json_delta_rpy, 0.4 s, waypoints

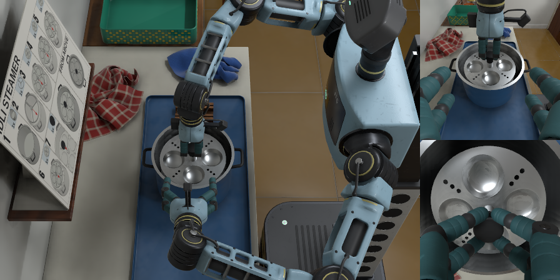R 476 29 178, 0 0 -100, 7 100 0, 2, tips 20 -9 127, 19 9 128, -19 11 128, -19 -14 129. L 477 220 290, 0 -90 -44, -100 0 0, 90, tips 19 53 131, 19 -53 131, -19 -53 131, -19 53 131. Base. Camera 435 930 1503, 0 -57 -82, -100 0 0

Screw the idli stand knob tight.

{"right": {"position": {"x": 0.1, "y": -0.2, "z": 0.2}, "rotation": {"roll": 0.0, "pitch": 0.1, "yaw": -0.4}, "grip": 0.21, "thumb": {"thumb_x": -1.0, "thumb_y": -12.7, "thumb_z": 3.4}, "index": {"index_x": 0.0, "index_y": 13.4, "index_z": 3.1}, "middle": {"middle_x": 0.0, "middle_y": 11.4, "middle_z": 2.3}, "ring": {"ring_x": 0.0, "ring_y": -8.5, "ring_z": 2.3}}, "left": {"position": {"x": -0.4, "y": -0.1, "z": 0.1}, "thumb": {"thumb_x": 0.0, "thumb_y": 0.1, "thumb_z": 0.0}, "index": {"index_x": 0.0, "index_y": -0.1, "index_z": 0.0}, "middle": {"middle_x": 0.0, "middle_y": -0.1, "middle_z": 0.6}, "ring": {"ring_x": 0.0, "ring_y": -0.3, "ring_z": 0.6}}, "base": {"forward": 0.0, "left": -0.1, "turn_left": 0.0}}
